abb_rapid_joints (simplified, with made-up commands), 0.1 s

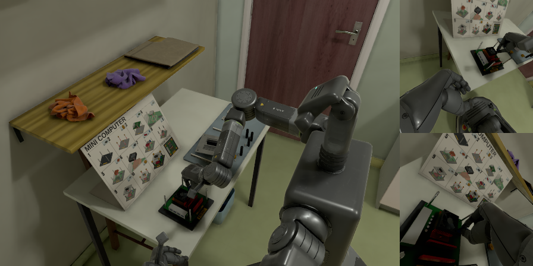R joints 95 11 -110 110 43 -99 118, 461 -18 70, 16 -14 -98, 95 -25 19, 0, tips 15 40 124, 17 51 126, 7 45 63, -10 43 56, -22 42 51. L joints 36 88 -50 118 118 -47 22, 332 255 95, -42 -66 -63, -90 23 37, 20, tips 15 -29 124, 21 -64 125, 4 -64 125, -12 -65 122, -27 -67 109. Torso joints 249. Base. Camera 43 653 990, 37 -67 -64, -87 -49 0
T_ROB_R: MoveAbsJ [94.8,10.7,-109.9,110.1,42.8,-98.6,117.9], v10, fine, tool0;
T_ROB_R: g_MoveTo 0.0;
T_ROB_R: Set_thumb [14.7,39.9,123.8];
T_ROB_R: Set_index [16.7,51.1,125.5];
T_ROB_R: Set_middle [6.5,45.2,62.9];
T_ROB_R: Set_ring [-9.8,43.0,56.2];
T_ROB_R: Set_little [-21.8,41.5,51.1];
T_ROB_L: MoveAbsJ [36.1,87.5,-49.8,118.2,118.2,-46.7,21.7], v10, fine, tool0;
T_ROB_L: g_MoveTo 19.6;
T_ROB_L: Set_thumb [15.3,-29.3,124.3];
T_ROB_L: Set_index [20.9,-64.0,125.1];
T_ROB_L: Set_middle [4.1,-63.9,125.5];
T_ROB_L: Set_ring [-12.4,-64.8,121.7];
T_ROB_L: Set_little [-27.4,-66.9,109.1];
Set_torso [249.3];
Set_base [0.0,0.0,0.0];

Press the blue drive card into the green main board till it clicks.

T_ROB_R: MoveAbsJ [93.9,10.5,-110.8,109.8,42.0,-98.1,118.5], v80, fine, tool0;
T_ROB_R: Set_thumb [23.7,72.9,105.8];
T_ROB_R: Set_index [23.8,18.1,106.5];
T_ROB_R: Set_middle [6.5,44.4,62.5];
T_ROB_R: Set_ring [-10.0,42.9,56.0];
T_ROB_R: Set_little [-21.3,41.1,51.5];
T_ROB_L: MoveAbsJ [36.2,87.5,-49.7,118.2,118.1,-46.9,21.9], v10, fine, tool0;
T_ROB_L: g_MoveTo 19.5;
T_ROB_L: Set_thumb [15.3,-29.5,124.3];
T_ROB_L: Set_index [20.9,-63.7,125.6];
T_ROB_L: Set_middle [4.1,-63.8,125.5];
T_ROB_L: Set_ring [-12.4,-65.3,121.7];
T_ROB_L: Set_little [-27.3,-66.7,109.0];
Set_torso [248.4];
Set_base [0.1,0.0,0.0];
